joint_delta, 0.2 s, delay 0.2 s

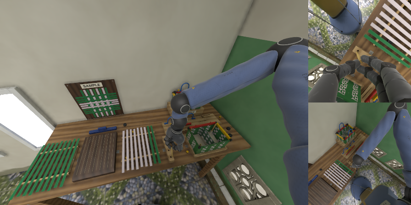R joints 104 29 -119 139 -66 -8 150, 472 -110 176, 1 0 -100, 71 70 0, 0, tips 0 -9 175, 15 12 178, -15 2 174. Torso joints 801. Base. Camera 141 -2 826, 76 3 -65, 4 -100 0

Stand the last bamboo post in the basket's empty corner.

R502500501501499505501500t500515492i500482492m500494497
